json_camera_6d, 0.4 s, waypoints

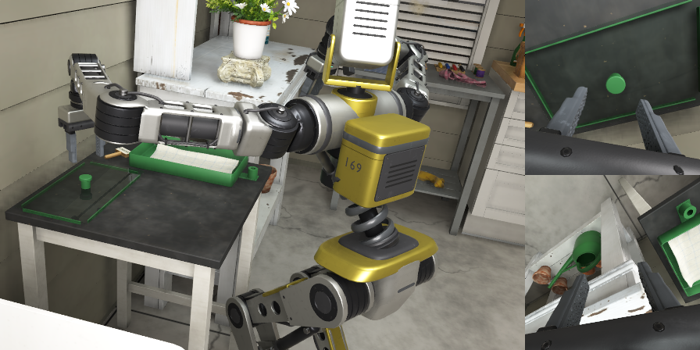R 133 -231 1477, -36 76 54, -56 28 -78, 60. L -420 -50 1224, -12 90 41, -66 24 -71, 60. Base. Camera 609, 12 -90 -41
{"right": {"position": [0.133, -0.231, 1.477], "rotation": [0.745, 0.580, -0.330, -0.563, 0.282, -0.777], "gripper": 0.060}, "left": {"position": [-0.420, -0.050, 1.224], "rotation": [0.738, 0.361, -0.570, -0.664, 0.238, -0.709], "gripper": 0.060}, "base": [0.000, 0.000, 0.000]}

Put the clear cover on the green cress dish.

{"right": {"position": [0.138, -0.233, 1.478], "rotation": [0.740, 0.582, -0.339, -0.573, 0.281, -0.770], "gripper": 0.060}, "left": {"position": [-0.424, -0.048, 1.218], "rotation": [0.731, 0.362, -0.579, -0.672, 0.231, -0.704], "gripper": 0.060}, "base": [0.000, 0.000, 0.001]}
